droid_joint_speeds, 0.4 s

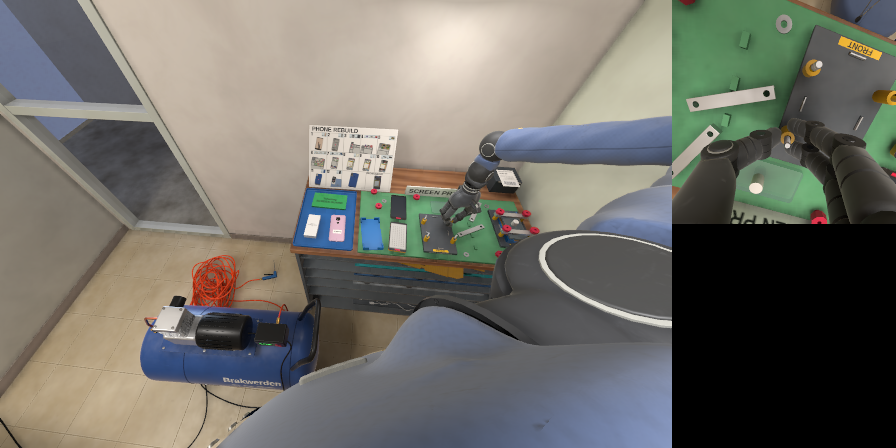R joints 66 89 -99 96 -58 -4 24, 470 -782 60, 0 0 -100, 32 95 0, 4, tips 0 -14 176, 15 13 177, -15 12 177. Torso joints 930. Base. Head -28 52. Camera 120 -47 878, 54 -28 -79, -47 -88 -1

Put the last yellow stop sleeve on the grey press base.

[-0.02, -0.01, -0.01, -0.02, 0.03, 0.00, 0.00, 0.98, 0.000, -0.023, 0.008, 0.000, 0.017, 0.005, 0.000, 0.019, 0.007, 0.000, 0.000, 0.000, 0.000, 0.00, 0.00]
